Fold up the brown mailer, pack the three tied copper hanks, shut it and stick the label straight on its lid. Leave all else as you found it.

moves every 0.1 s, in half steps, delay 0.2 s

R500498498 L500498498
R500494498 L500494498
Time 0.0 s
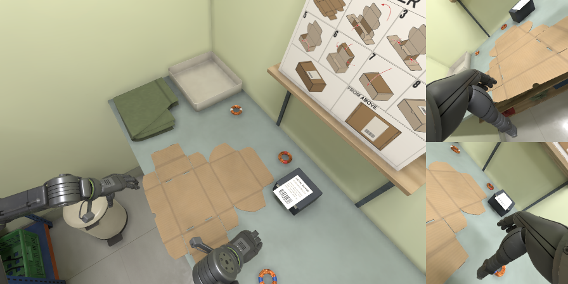C557 R514677274500600500576500565081t513490603i518589604m503590605r489590602l476588586e516619186 L423682315500600500424500435080t513510603i518411604m503410605r489410602l476412586e335657280

R500486498e500490502 L500486498e502486502
R498474496e500476502 L500472496e500472500
R498458496e500460502 L500458496e500458500
R500446496e500450502 L498444496e502448502
R500432498e498442500 L498432498e502442502
R500432498e498442500 L500432498e504442502
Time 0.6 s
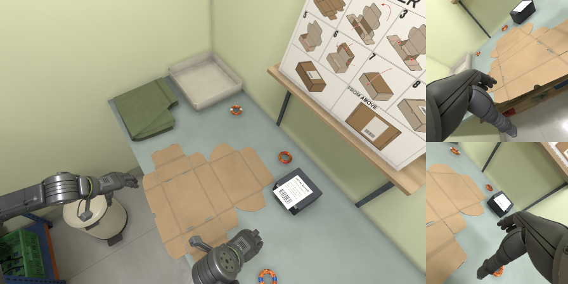C557 R514672274500600500576500565081t513490603i518589604m503590605r489590602l476588586e516613186 L423678315500600500424500435080t513510603i518411604m503410605r489410602l476412586e335651280

R500438498e498444502 L500438498e502442502
R500444496e500446502 L500442498e502444502
R500446496e500446502 L500444498e500444500
R498442496e500444502 L500442496e500442500
R498442496e500444502 L498442496e500442500
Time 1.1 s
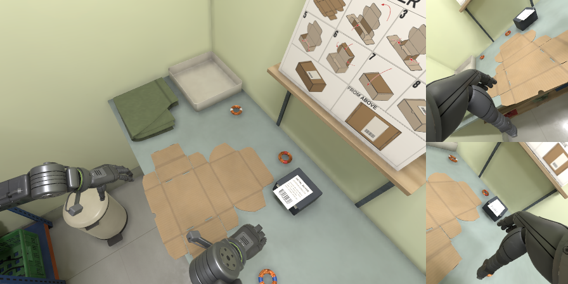C557 R514659275500600500576500565081t513490603i518589604m503590605r489590602l476588586e516601186 L423664315500600500424500435080t513510603i518411604m503410605r489410602l476412586e335639281

R500440498e500444502 L498440496e500442500
R500440498e500444502 L498440498e500440502
R500442498e500444502 L500442498e502440502
R500442496e500444502 L500442496e502440502
R500444496e500444502 L500442496e502442502
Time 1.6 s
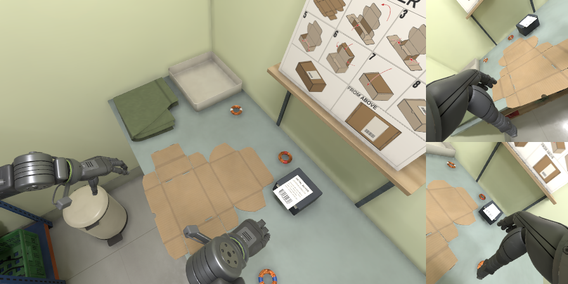C557 R514646275500600500576500565081t513490603i518589604m503590605r489590602l476588586e516588186 L423652315500600500424500435080t513510603i518411604m503410605r489410602l476412586e335626281

R500446496e500446502 L500446496e500442500
R498456496e500452504 L500456498e498446498
R498470496e500466504 L500470498e498460500
hold
L500492496
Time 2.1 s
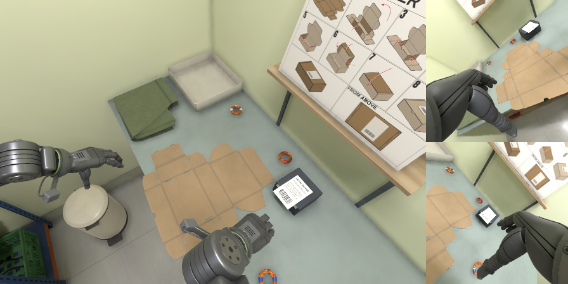C557 R514636274500600500576500565081t513490603i518589604m503590605r489590602l476588586e516577186 L423641315500600500424500435080t513510603i518411604m503410605r489410602l476412586e335615280

R500496498
hold
hold
hold
B500501500
B501505498
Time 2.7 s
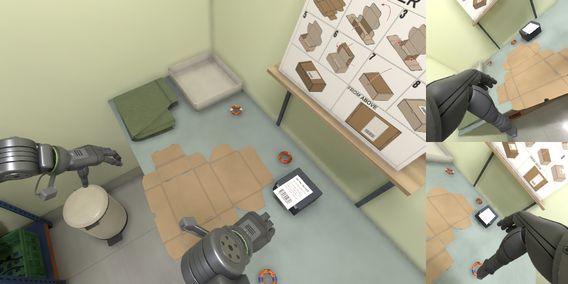C557 R514635275500600500576500565081t513490603i518589604m503590605r489590602l476588586e516577186 L423640315500600500424500435080t513510603i518411604m503410605r489410602l476412586e335614280

B503513495
B505522491
B507530488
B509537486
B510543483
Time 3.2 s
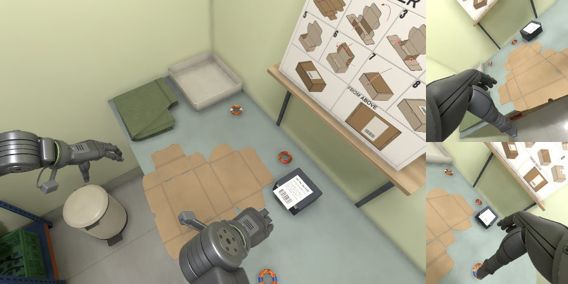C557 R513634279500600500577500563081t513490603i518589604m503590605r489590602l476588586e512577192 L423640322500600500423500437080t513510603i518411604m503410605r489410602l476412586e333614290

B512548481
L498498498 B513552479
B514556478
B514558477
B514559477
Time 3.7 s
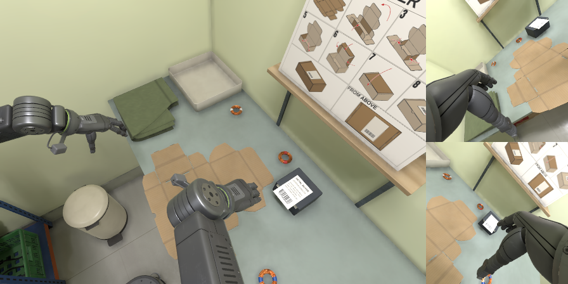C557 R508635297500600500582500558081t513490603i518589604m503590605r489590602l476588586e501577209 L421640346500600500418500443080t513510603i518411604m503410605r489410602l476412586e330614320

B514558477
B514556477
B513554478
B512550480
B511545482
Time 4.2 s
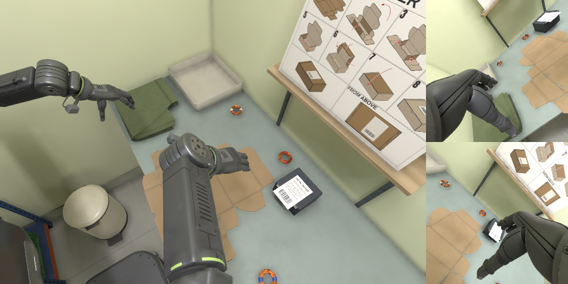C557 R504635317500600500586500550081t513490603i518589604m503590605r489590602l476588586e489577229 L422640373500600500413500450080t513510603i518411604m503410605r489410602l476412586e329614356

B509540485
B507533487
B506525490
B504518493
B502510496
